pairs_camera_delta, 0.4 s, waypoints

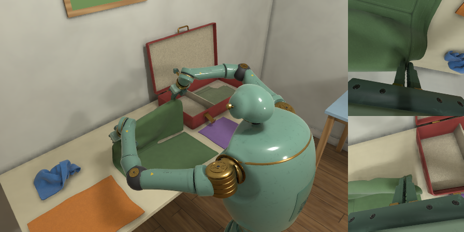R -1 -113 1506, -33 44 84, 75 -42 51, 4. L -298 122 1381, -40 37 84, -75 40 -53, 6. Base. Camera 1037, -4 -82 -57

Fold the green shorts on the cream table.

R: position x=+12 y=+25 z=+7 rotation rx=+0.0 ry=+0.2 rz=+0.7 grip=-4 | L: position x=+7 y=+13 z=+2 rotation rx=+1.3 ry=-0.8 rz=+1.1 grip=-1 | base forward=+0 left=+0 turn_left=+0.0
